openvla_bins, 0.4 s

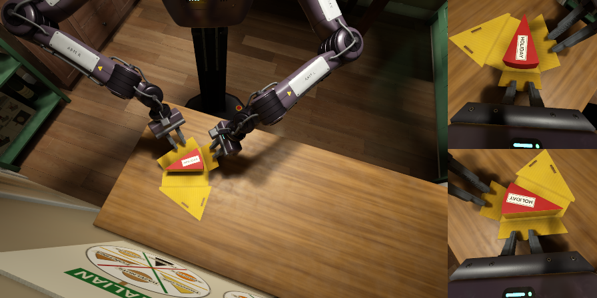R -166 -22 759, 29 69 67, -81 55 -21, 25. L -34 8 749, -50 45 74, -32 -89 33, 25. Base. Camera 750, 2 -37 -93

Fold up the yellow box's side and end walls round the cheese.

132 130 122 129 124 129 44 121 127 123 124 135 125 44 128 128 128
